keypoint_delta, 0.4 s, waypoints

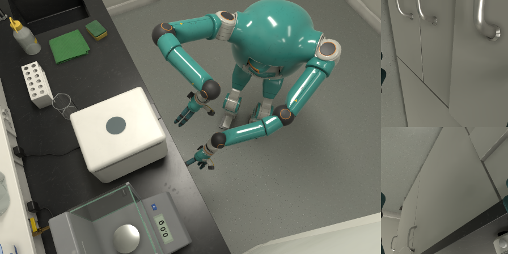R -7 1086 592, -35 92 16, -51 -5 -86, 126, tips 0 -75 145, 12 74 147, -12 74 147. L 6 1357 420, -54 79 -28, -72 -61 -33, 126, tips 0 79 143, 12 -74 147, -12 -74 147. Camera 1398, 0 90 43, 100 -1 0

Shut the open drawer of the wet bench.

R500500500t500501500i500500500m500500500 L488502494499497499498499498t500496502
